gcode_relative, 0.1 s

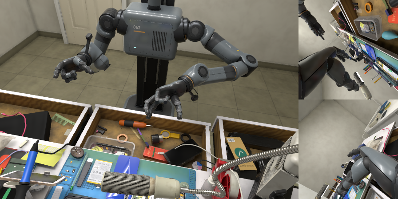R 549 -204 325, 81 58 8, 58 -81 0, 71, tips 17 -13 122, 29 105 124, 6 44 75, -13 40 67. L 615 133 271, 100 0 -9, 2 99 15, 88, tips 17 5 123, 28 -99 125, 6 -99 125, -13 -40 67. Camera 1085 138 767, -73 -9 -68, -17 98 6

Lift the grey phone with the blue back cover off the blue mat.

T1 G91 G1 X0.0 Y0.0 Z0.0 A0.0 B0.0 C0.0 S70.9
T2 G91 G1 X5.0 Y-7.5 Z-4.6 A-0.9 B4.0 C-0.6 S87.5
